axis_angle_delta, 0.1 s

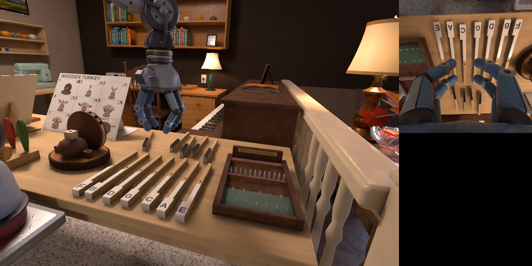R 560 -319 188, 0 1 -100, 1 100 1, 32, tips 18 -24 147, 18 24 146, -18 24 146, -18 -24 146. Camera 77 -564 344, 91 26 -31, 29 -96 3

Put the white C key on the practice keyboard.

position: 0.0 0.0 -2.1; gripper: 3.2; index: 0.0 0.1 0.0; middle: 0.0 0.1 0.0; ring: 0.0 -0.1 0.0
